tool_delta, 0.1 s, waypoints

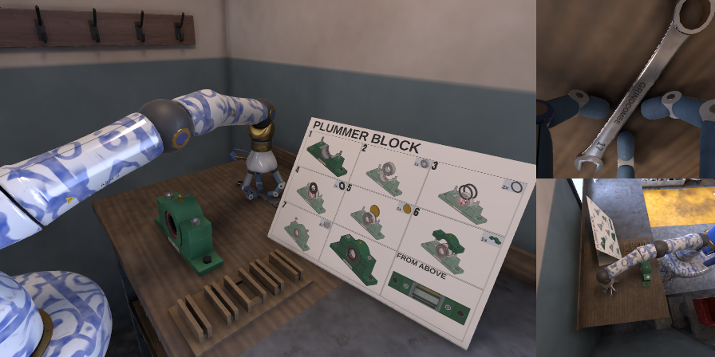R -17 443 804, 0 100 0, 75 0 66, 35, tips 0 -26 132, 22 13 132, -22 13 132. Base. Camera 1292, 0 43 90, 100 -1 0

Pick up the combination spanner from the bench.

R500500501500500499492t500504500i496498500m504497500
